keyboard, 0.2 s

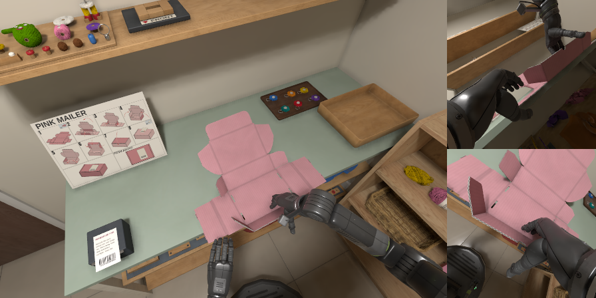R 178 782 266, 1 97 -23, -44 21 87, 96, tips 15 -12 123, 21 103 125, 4 106 125, -13 107 121, -28 104 102. L -23 802 163, 6 51 86, -15 86 -49, 60, tips 15 -9 125, 21 -84 125, 4 -84 125, -12 -85 122, -28 -87 109. Base. Camera 1640, -4 80 60, 100 4 0

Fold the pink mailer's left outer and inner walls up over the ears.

R> d9 f1 w22
